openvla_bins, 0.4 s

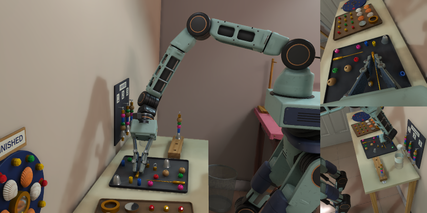R -76 217 1090, -10 85 -52, -99 -6 10, 9. Base. Camera 499, 4 -97 -24

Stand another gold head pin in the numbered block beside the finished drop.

141 95 140 155 131 124 0 128 128 128
